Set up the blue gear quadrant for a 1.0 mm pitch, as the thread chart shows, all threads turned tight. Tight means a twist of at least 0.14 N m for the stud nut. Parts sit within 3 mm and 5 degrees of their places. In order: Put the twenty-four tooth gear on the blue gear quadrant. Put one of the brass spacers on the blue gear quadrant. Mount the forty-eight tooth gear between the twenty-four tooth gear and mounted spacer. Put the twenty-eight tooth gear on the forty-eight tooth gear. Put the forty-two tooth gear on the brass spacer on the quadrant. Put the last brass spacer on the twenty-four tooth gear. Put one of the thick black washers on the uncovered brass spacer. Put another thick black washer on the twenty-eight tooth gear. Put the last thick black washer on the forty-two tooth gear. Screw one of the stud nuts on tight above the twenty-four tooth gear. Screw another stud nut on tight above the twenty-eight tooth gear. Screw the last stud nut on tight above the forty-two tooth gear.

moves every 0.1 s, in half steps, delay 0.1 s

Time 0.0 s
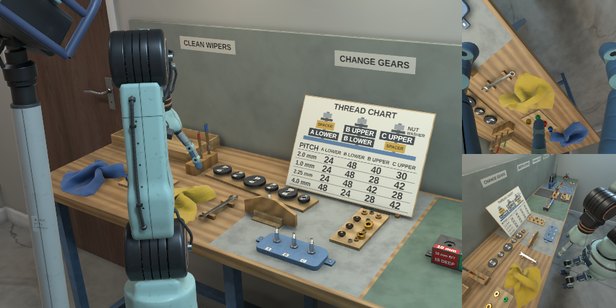C523 R445648578500600500402500520142t500418647i571541647m429541647e452560495

hold
B501502500
B503506499
B506511499
B509516499
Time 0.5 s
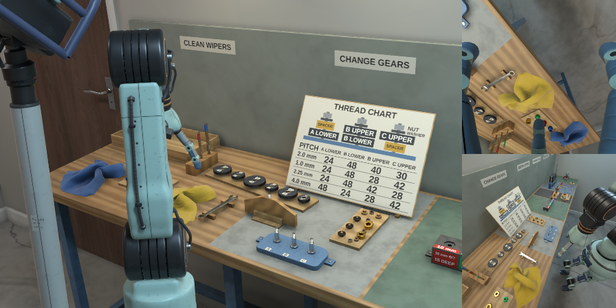C523 R443648580500600501402500520142t500418647i571541647m429541647e450560497

B512521498
B514526497
B516530497
B517532497
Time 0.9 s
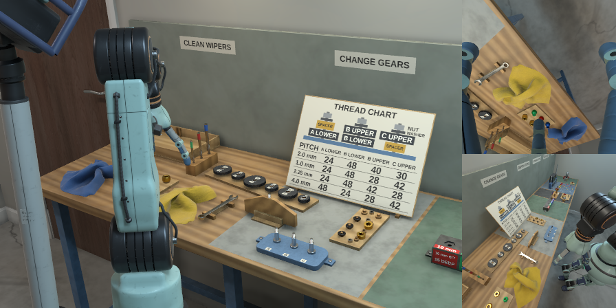C523 R434648588500600501402500521142t500418647i571541647m429541647e441560505

B518534497
B519536497
B519536497
B519535497
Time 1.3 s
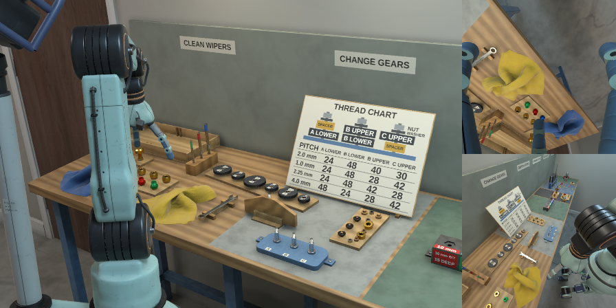C523 R422648600500600500402500522142t500418647i571541647m429541647e428560516

B518534497
B517531497
B515528497
B513524498
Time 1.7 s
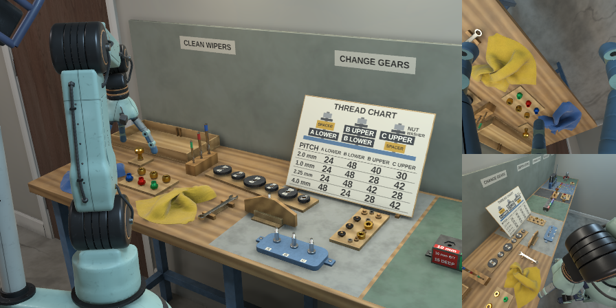C523 R411648610500600500403500523142t500418647i571541647m429541647e416560527

B510519499
B507514499
B505509499
B503504499
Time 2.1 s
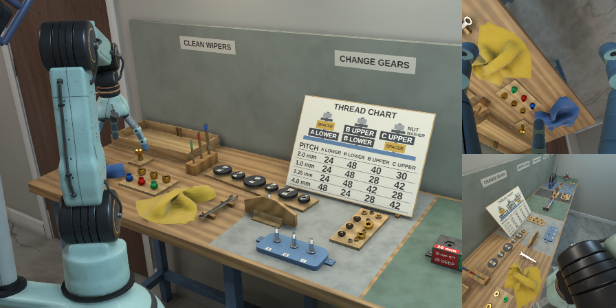C523 R405648615500600500403500523142t500418647i571541647m429541647e410560532

B510500498
B524499496
B539500494
B548500492
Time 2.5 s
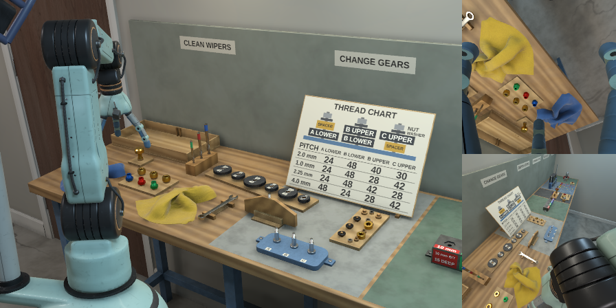C523 R409648623500600501403500524142t500418647i571541647m429541647e413560541

B547500492
B536501494
B520501497
hold
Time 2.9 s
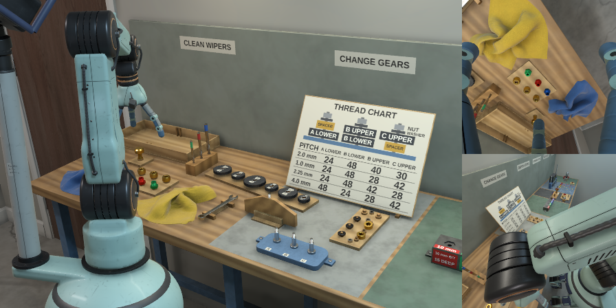C523 R415649641500600500403500526142t500418647i571541647m429541647e417559557

hold
hold
hold
hold
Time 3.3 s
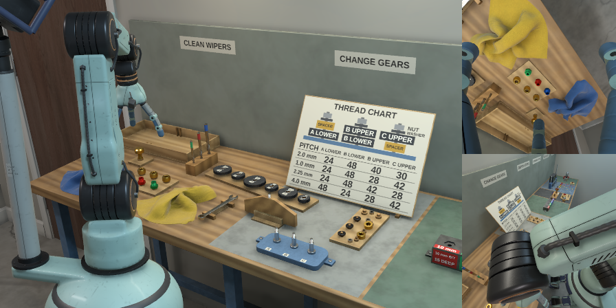C523 R414648639500600501403500526142t500418647i571541647m429541647e417560556

hold
hold
R511504498500502500500t500505500i495497500m505497500
R523510498500506500500t500512500i490494500m510494500
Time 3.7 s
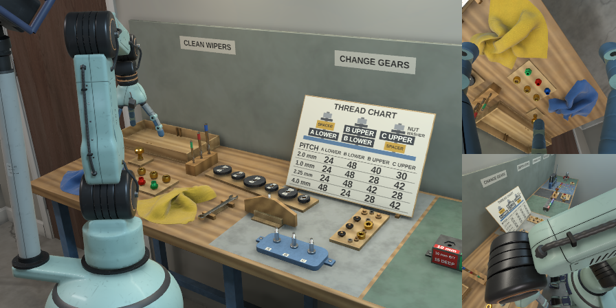C523 R415649639500600500404500527142t500419647i570540647m430540647e417560556

R543518498500512500500i490494500m510494500
R566526497500516500500t500509499i491495499m509495499
R589536495500522500500t500506500i491495500m509495500
R605542494500526500500t500506500i490495500m510495500
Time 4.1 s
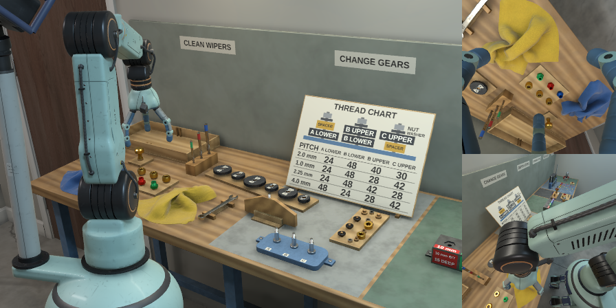C523 R429654639499600501408499538117t500433647i557533647m443533647e416560558

R613546494500526498500t500506500i490494500m510494500
R618546493500526498500t500507500i490494500m510494500
R618548491498526498500t500507500i490494500m510494500
R618548493498524498500t500508500i490494500m510494500
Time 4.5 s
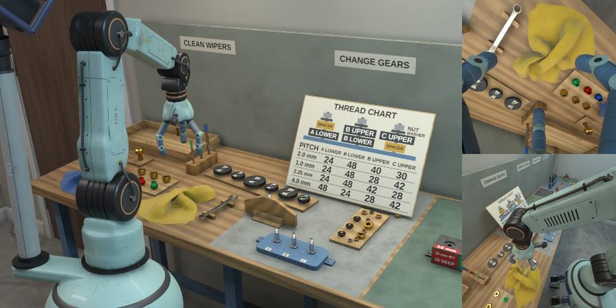C523 R454664637499600500417499556093t500441647i545526647m455526647e421561567

R619548495500522498500t500508500i490494500m510494500
R622548493500520498500t500509500i490494500m510494500
R618548493500518498500t500509500i489494500m511494500
R618548493501516496500t500511500i491495500m509495500
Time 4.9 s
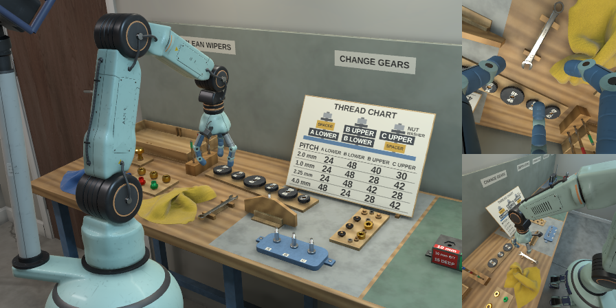C523 R480675635498600500426499568068t500451647i533519647m467519647e433566578

R622550493499516496500t500512500i495497500m505497500
R619548495498514498500t500512500i497498500m503498500
R619548495500512498500t500502500i498499500m502499500
R620546493500512498500t500508498i487493496m513493496
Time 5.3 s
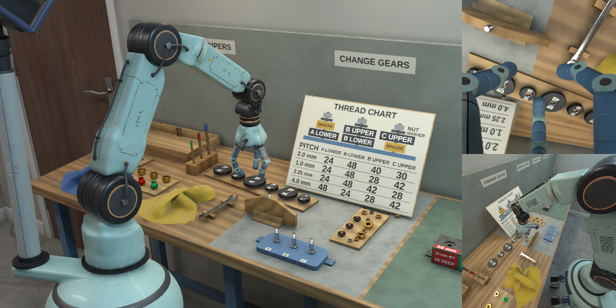C523 R506685633499600500434499575051t500464647i528516647m472516647e450576587

R619544495500510498500t500505500i499500500m501500500
R615540496500510498500t500509498i492495497m509495497
R601534495500508498500t500502501i506503502m494503502
R580526495500506498500
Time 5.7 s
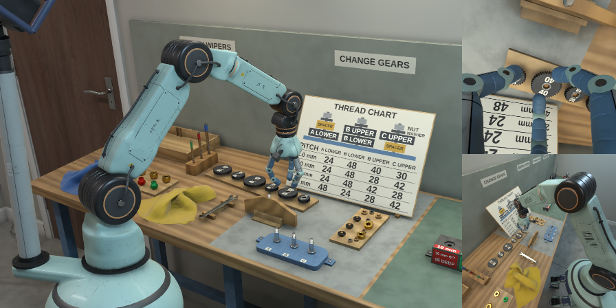C523 R530694631499600500440499580036t500471646i521512645m479512645e467589590

R553516498t500498501
R531508500500502498500
R514504501
hold
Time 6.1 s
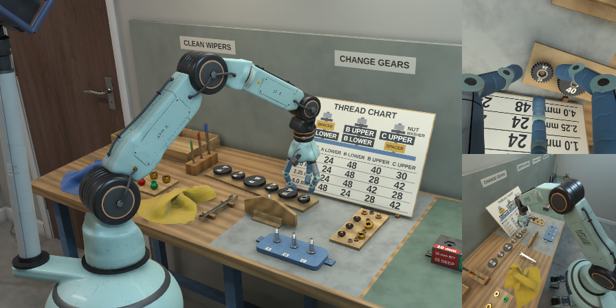C523 R539696631499600500441500581046t500469647i527515647m473515647e472594591

hold
hold
R498504508
R497510514
R498522518
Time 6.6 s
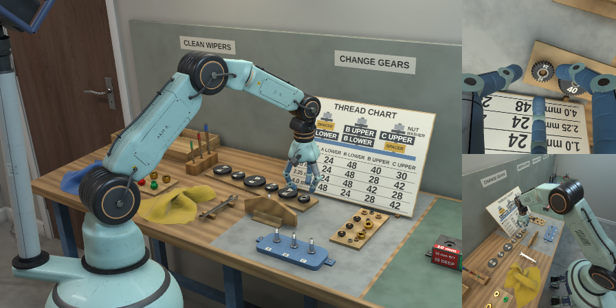C523 R538697632500600500441500581046t500469647i527515647m473515647e472595592

R498530518
R498530512
R499526504
R500526500
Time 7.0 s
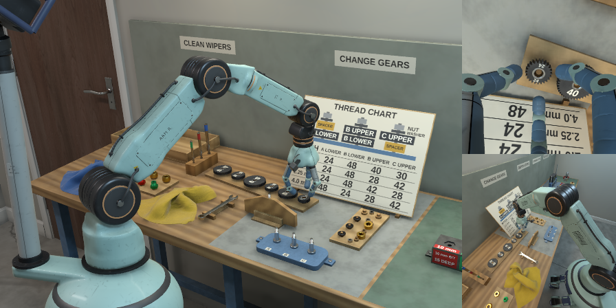C523 R538704635500600500441500581046t500469647i527515647m473515647e474598594

R500526500
R500522500
R500516500t500506500i495497500m505497500
R500508500t500511500
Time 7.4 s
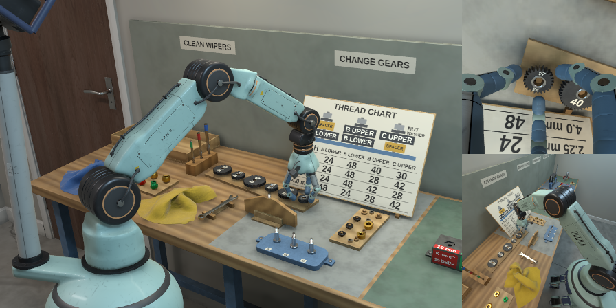C523 R538708635500600500441500581045t500470647i526515647m474515647e475601595

R500502500500502498500t500505500i495497499m505497499
Rt500499500i495497500m506497500
R498500500500498500500t500504498i495497498m505497498
Rt500512496i488493495m512493495
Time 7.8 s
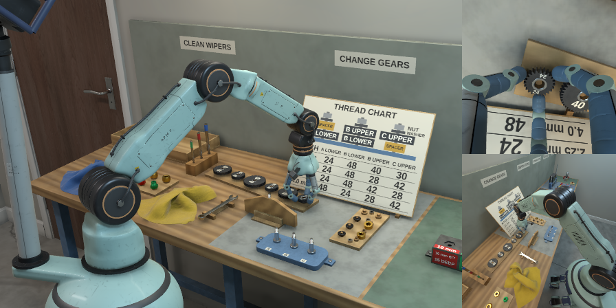C523 R538709635500600500441500581036t500474647i522513647m478512647e475600595

R500500500t500518493i481490490m518490490
Rt500518492i479488489m520488489
hold
R500498500i481487490
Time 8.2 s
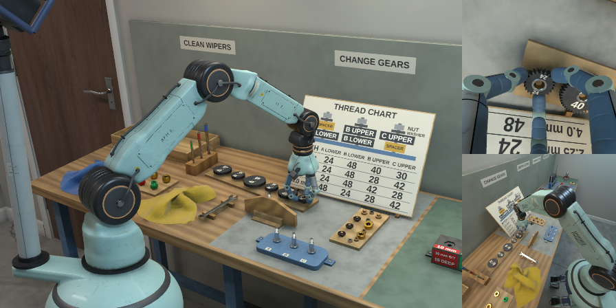C523 R538709635500600500441500581033t500477646i521513646m479512646e475600595

R500490500t500517493
R500478500
R500464500
R498450498
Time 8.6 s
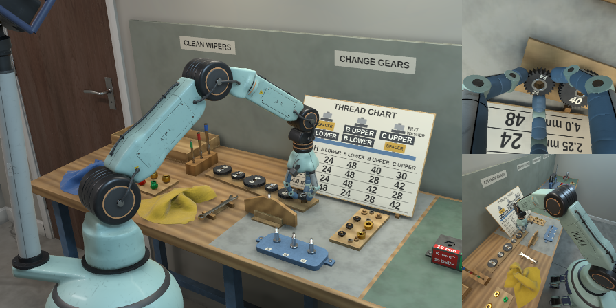C523 R538704635500600500441500581033t500476646i521512646m479512646e474598594

R495434493
R493424484
R489428473
R485440462
